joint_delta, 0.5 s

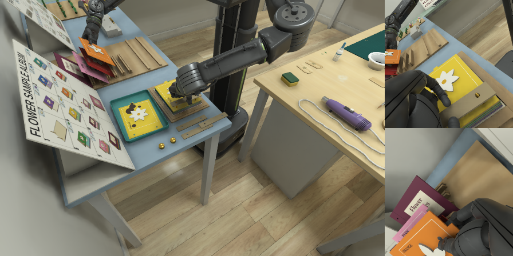R joints 18 58 -31 87 -65 33 -119, 561 -283 894, 30 95 -5, 68 -25 -69, 0, tips 13 36 104, 21 44 105, 6 44 106, -8 35 47, -19 35 42. L joints 70 53 -90 81 121 -71 -84, 469 232 849, -12 0 -99, 21 98 -2, 9, tips 15 -23 91, 15 -53 92, 6 -37 54, -8 -35 48, -18 -35 44. Torso joints 725. Base. Camera 845 656 1368, -45 -46 -77, -72 69 1

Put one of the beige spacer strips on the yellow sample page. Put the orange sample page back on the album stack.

R501499500499500500500500t504534478i495484491m498482488r500500500l500500500 L495497500494499502496491t500497498i501505498m500500500r500500500l500500500 B500500500
